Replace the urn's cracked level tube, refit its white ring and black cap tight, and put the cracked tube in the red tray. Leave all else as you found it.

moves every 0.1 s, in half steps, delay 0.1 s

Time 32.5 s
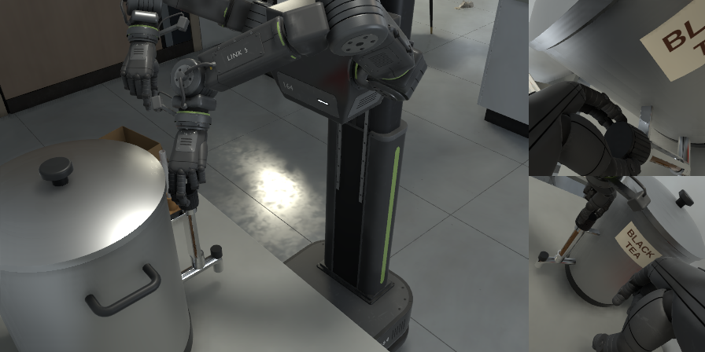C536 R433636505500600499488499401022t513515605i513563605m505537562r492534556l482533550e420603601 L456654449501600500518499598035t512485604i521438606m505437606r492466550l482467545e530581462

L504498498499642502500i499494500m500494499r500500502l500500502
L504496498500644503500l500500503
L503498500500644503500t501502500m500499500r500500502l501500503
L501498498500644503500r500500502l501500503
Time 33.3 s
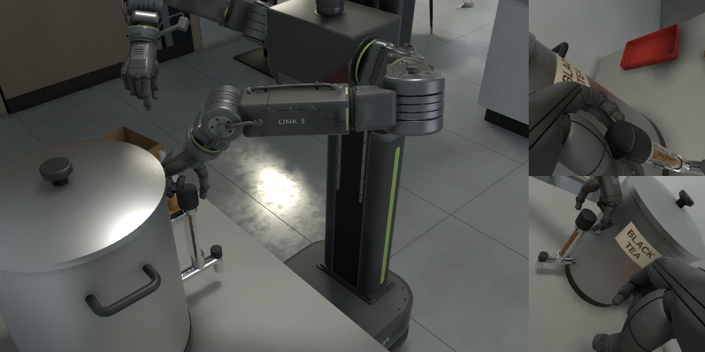C536 R433636505500600499488499401022t513515605i513563605m505537562r492534556l482533550e420604601 L456654448502600498594497466047t513490604i520431606m505431605r492466554l483467550e551607440

L501498506505620504500t500495500i500505500m500505500
L501498506503588502500t500495500m500505500
L501498506502536501500t500495500i500505500m500505500
L502498504500484500500t500496500i500506500m500505500
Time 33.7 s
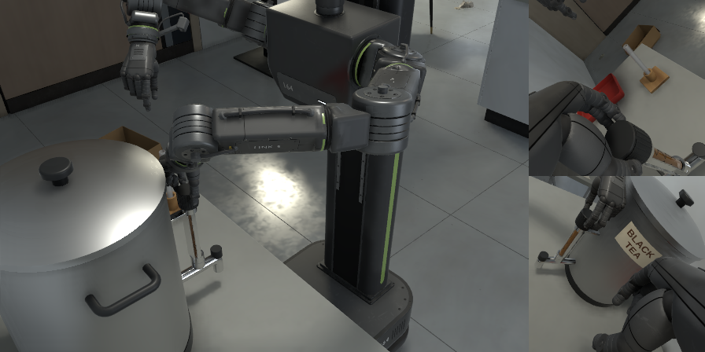C536 R433636505500600499488499401022t513515605i513563605m505537562r492534556l482533550e420604601 L456654449500600500555500416038t513486604i520435606m505436605r492466555l483467550e540615441

L504498501500430500500t500496500i500506500m500505500e554476491
L504498501499390502500t500501500i500501500m500505500
L504498501499368502500t501497499i499503499m500502499
L503498502500360503500t502492499i499506499m500504499r500500499l500500499e557414517
